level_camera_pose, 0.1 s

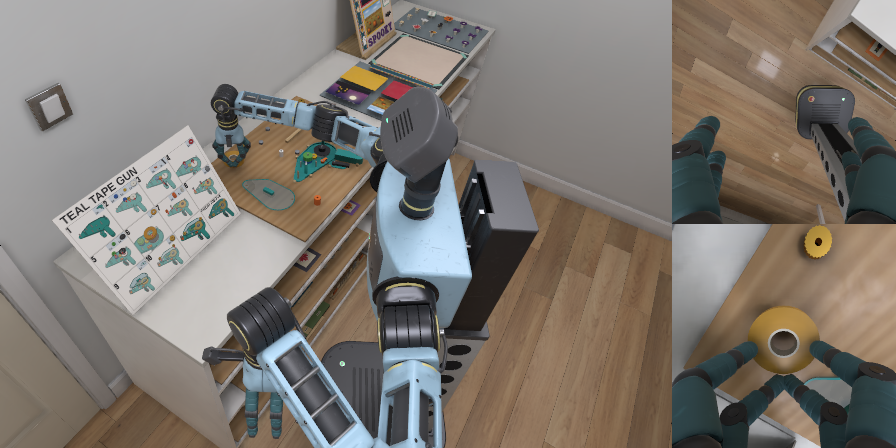R -271 1002 1150, 0 100 1, 99 0 12, 46, tips 18 -31 131, 19 31 131, -19 5 132, -19 -5 131. L -66 767 312, 0 100 0, 3 0 100, 112, tips 19 66 131, 19 -66 131, -19 -66 131, -19 66 131. Base. Camera 1064, 4 75 66, 100 -6 0
R432750537500600501599500512046t500500500i500500500m500500500r500500500 L484692328500600500503500600112t500500500i500500500m500500500r500500500 B500500500

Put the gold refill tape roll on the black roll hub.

R446746542500600500600500492031t500511498i500482496m500480488r500519489
